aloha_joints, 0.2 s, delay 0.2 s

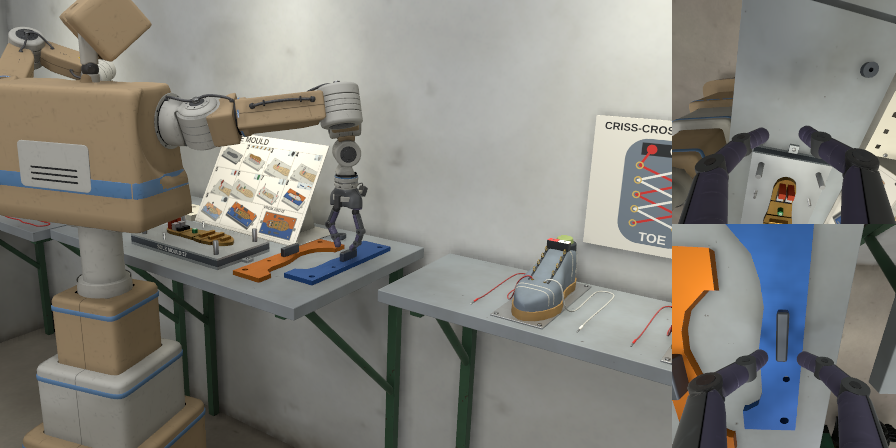R joints 116 69 -131 100 -71 6 -135, 333 -490 58, 0 0 -100, -28 -96 0, 29, tips 0 -25 146, 0 21 147. L joints 126 31 -121 119 -66 20 -7, 349 239 161, 0 0 -100, 100 -2 0, 30, tips 0 23 146, 0 -23 147. Torso joints 529. Base. Camera -1235 -1091 593, 89 36 -28, 37 -93 0
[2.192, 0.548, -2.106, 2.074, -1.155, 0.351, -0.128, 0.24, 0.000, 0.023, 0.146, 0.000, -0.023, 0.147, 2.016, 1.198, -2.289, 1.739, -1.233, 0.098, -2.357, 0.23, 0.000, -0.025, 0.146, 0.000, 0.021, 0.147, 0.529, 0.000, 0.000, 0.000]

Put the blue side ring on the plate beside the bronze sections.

[2.192, 0.544, -2.106, 2.074, -1.157, 0.349, -0.123, 0.24, 0.000, 0.024, 0.146, 0.000, -0.024, 0.147, 2.002, 1.190, -2.289, 1.734, -1.220, 0.096, -2.353, 0.20, 0.000, -0.022, 0.145, 0.000, 0.021, 0.147, 0.529, 0.000, 0.000, 0.000]
